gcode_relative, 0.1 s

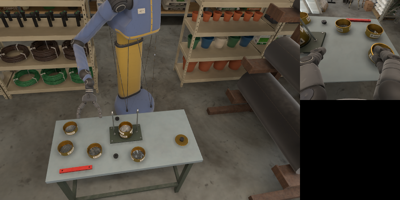R 542 -775 106, 72 -40 -57, -48 -87 1, 142, tips 0 -83 177, 15 82 178, -15 81 178. Base. Camera 1546 -1018 1345, -53 44 -73, 58 81 8

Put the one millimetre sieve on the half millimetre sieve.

G91 G1 X-11.4 Y-21.1 Z1.5
